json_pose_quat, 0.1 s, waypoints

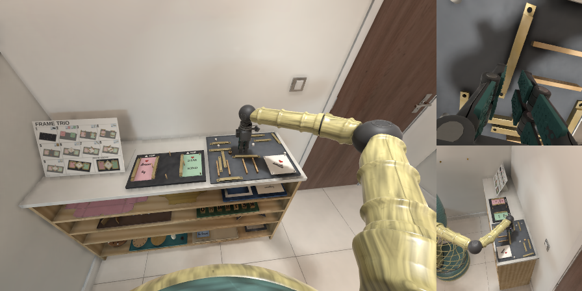R 834 -264 77, 0 0 -100, -99 12 0, 20. Base. Head -9 40. Camera 134 -14 722, 75 -11 -65, -15 -99 0
{"arm": {"position": [0.834, -0.264, 0.077], "rotation": [0.001, -0.664, 0.748, 0.002], "gripper": 0.020}, "base": [0.000, 0.000, 0.000], "head": [-0.149, 0.705]}

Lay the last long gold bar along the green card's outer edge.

{"arm": {"position": [0.837, -0.265, 0.065], "rotation": [-0.001, -0.671, 0.741, -0.001]}, "base": [0.000, 0.000, 0.001], "head": [-0.132, 0.702]}
